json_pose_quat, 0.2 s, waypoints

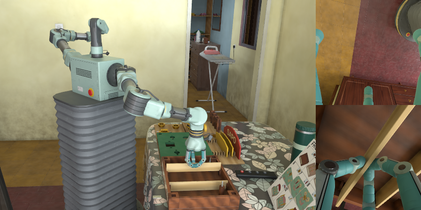R 72 -643 83, 2 1 -100, -66 -75 -2, 2, tips 0 -13 145, 5 4 142, -6 4 142. L 361 502 338, 0 0 -100, 0 -100 0, 142, tips 0 82 147, 71 -41 147, -71 -41 147. Base. Camera -886 -1298 737, 70 65 -30, 68 -73 1
{"right": {"position": [0.072, -0.643, 0.083], "rotation": [0.009, -0.935, 0.354, -0.005], "gripper": 0.002, "thumb": [0.000, -0.013, 0.145], "index": [0.005, 0.004, 0.142], "middle": [-0.006, 0.004, 0.142]}, "left": {"position": [0.361, 0.502, 0.338], "rotation": [0.001, 1.000, 0.001, 0.000], "gripper": 0.142, "thumb": [0.000, 0.082, 0.147], "index": [0.071, -0.041, 0.147], "middle": [-0.071, -0.041, 0.147]}, "base": [0.000, 0.000, 0.000]}

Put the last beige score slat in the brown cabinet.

{"right": {"position": [0.072, -0.644, 0.074], "gripper": 0.000, "thumb": [0.000, 0.001, 0.137], "index": [-0.009, -0.005, 0.131], "middle": [0.009, -0.005, 0.132]}, "base": [0.000, 0.000, 0.001]}
